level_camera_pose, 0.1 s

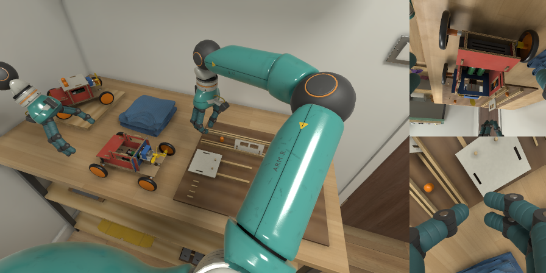R 19 469 518, 3 100 -2, -72 0 -69, 14, tips 0 -17 144, 12 14 146, -12 14 146. L -379 482 482, 57 82 -5, 9 0 100, 120, tips 0 69 145, 12 -68 146, -12 -68 146. Base. Camera 621, 2 71 71, 100 -3 0
R505617379503600498428500431014t500500500i500500500m500500500 L405620371557582495509500600120t500500500i500500500m500500500 B500500500

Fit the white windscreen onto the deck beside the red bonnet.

R515617380502600497437499422008t500499501i500501501m500501501 L405620371557582495509500600119
